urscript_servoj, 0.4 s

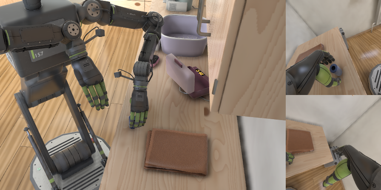R joints 121 15 -101 112 -100 80 -82, 428 20 328, 0 0 -100, 100 0 0, 96, tips 15 -12 123, 21 106 124, 4 106 125, -13 107 122, -28 104 102. L joints 32 68 -60 121 56 -41 23, 377 201 54, -10 -15 -98, -84 55 0, 62, tips 15 -8 124, 21 -85 126, 4 -85 125, -12 -86 122, -28 -88 109. Torso joints 442. Camera 1118 -301 991, -59 45 -67, 60 80 0
servoj([2.1202, 0.2670, -1.7700, 1.9609, -1.7451, 1.4006, -1.4233]) # right
rq_move(0) # right
set_thumb([0.015, -0.012, 0.123]) # right
set_index([0.021, 0.106, 0.124]) # right
set_middle([0.004, 0.106, 0.125]) # right
set_ring([-0.013, 0.107, 0.122]) # right
set_little([-0.028, 0.104, 0.102]) # right
servoj([0.5509, 1.1859, -1.0415, 2.1121, 0.9821, -0.7140, 0.3936]) # left
rq_move(91) # left
set_thumb([0.015, -0.008, 0.124]) # left
set_index([0.021, -0.085, 0.126]) # left
set_middle([0.004, -0.085, 0.125]) # left
set_ring([-0.012, -0.086, 0.122]) # left
set_little([-0.028, -0.088, 0.109]) # left
set_torso([0.442])

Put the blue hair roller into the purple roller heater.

servoj([0.5449, 1.1784, -1.0437, 2.1088, 0.9672, -0.7117, 0.3999]) # left
rq_move(126) # left
set_thumb([0.015, -0.021, 0.124]) # left
set_index([0.021, -0.074, 0.126]) # left
set_middle([0.004, -0.073, 0.125]) # left
set_ring([-0.012, -0.074, 0.122]) # left
set_little([-0.028, -0.075, 0.109]) # left
